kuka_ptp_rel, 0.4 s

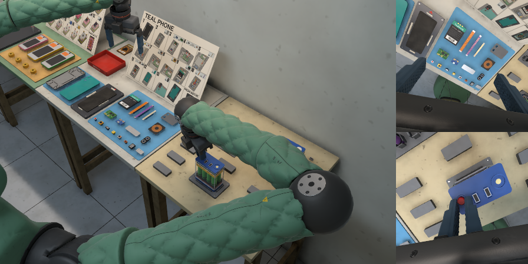R joints -35 122 37 131 97 -73 97, 602 -332 928, 15 -11 -98, -59 -81 0, 11. L joints 112 27 -94 83 -72 98 -123, 846 57 1096, 0 0 -100, 0 -100 0, 110. Torso joints 497. Camera -188 -636 1882, 65 26 -71, 37 -93 0

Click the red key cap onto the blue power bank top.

R: PTP_REL {A1 -0.16, A2 -0.01, A3 -0.10, A4 -0.06, A5 -0.02, A6 0.18, A7 -0.06}
R: GRIP(25.7)
L: PTP_REL {A1 -0.01, A2 -0.05, A3 -0.01, A4 -0.05, A5 0.00, A6 0.01, A7 0.00}
